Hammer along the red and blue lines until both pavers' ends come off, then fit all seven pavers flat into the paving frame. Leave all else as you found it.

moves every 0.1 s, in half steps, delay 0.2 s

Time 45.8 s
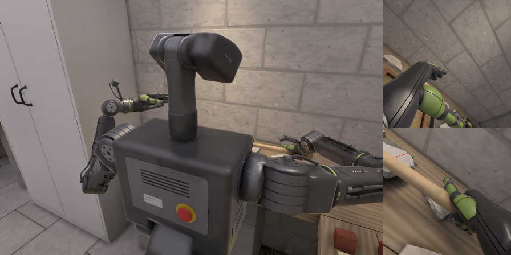C524 R607637464486598517535489593000t565599574i522534564m506535557r489533554l472542571e620586358 L467569487599501488488494401096t515512623i521394624m504394625r487393622l472396602e403632428

R499456522506500510500
R532614497477496465500
R555740480453494430500e487542538
R559750478453492424500e480552553
R512546492491498484500e496510510
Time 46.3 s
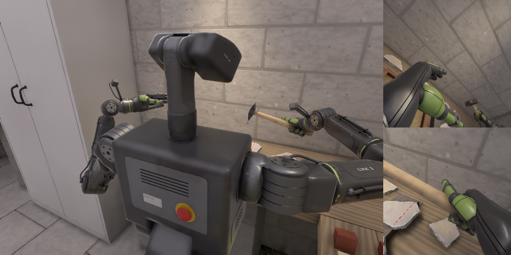C524 R603614470467590528540486591000t565597577i522534565m506535557r489533552l472542569e621582359 L467569487599500488488494401096t515512623i521394624m504394625r487393622l472396602e403632428

R462350499524504543500e513466466
R453270532538508561500e509454484
R466294543536504553500e502462510
R501454522506500510500
R532614497479496465500
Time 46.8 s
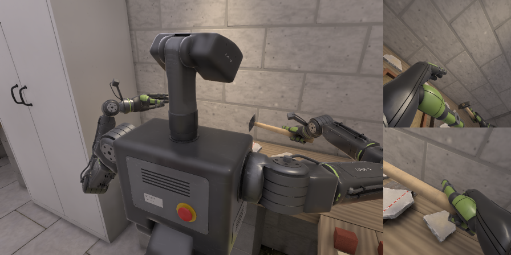C524 R603612472464588531541485590000t565597577i522534565m506535557r489533552l472542569e621582359 L467569487599501488488494401096t515512623i521394624m504394625r487393622l472396602e403631428

R557740480455494430500e485542539
R559752478453492424500e476554557
R512548492491498484500e496510508
R464352499524504543500e515468465
R455270530536508561500e511452482
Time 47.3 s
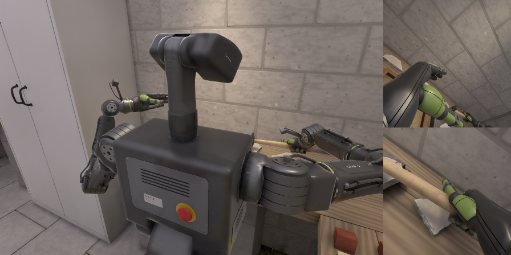C524 R612638474490598516535489593000t565599573i522533564m506535557r489533555l472543573e618586368 L467569487599501488488494401096t515512623i521394624m504394625r487393622l472396602e403632428

R464290543536504553500
R501454522506500510500
R532614497479496465500
R557742480455494430500e483540539
R559752478453492422500e474548555
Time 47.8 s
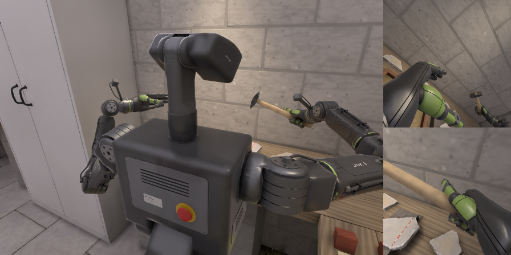C524 R604603480459584535542484589000t565597577i522534565m506535556r489533552l472542569e619580365 L467569487599500488488494401096t515512623i521394624m504394625r487393622l472396602e403632428

R512546492491498484500e496506510
R462352499524504545500e517468467
R455270530536508561500e511456484
R466292543534506553500e500462512
R501454520506502510500
